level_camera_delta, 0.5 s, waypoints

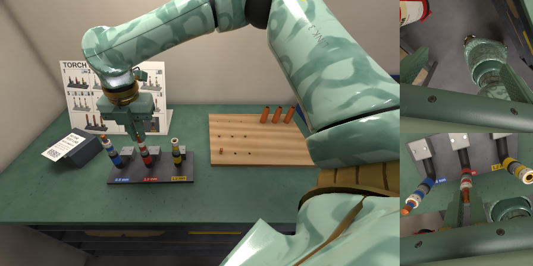R -166 313 313, 0 100 0, 100 0 1, 11. L -408 212 -47, 0 100 0, 77 0 64, 110. Base. Head -40 44. Camera 510, 0 69 72, 100 0 0

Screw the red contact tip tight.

R502501500500568500489 L501500500 B500500500
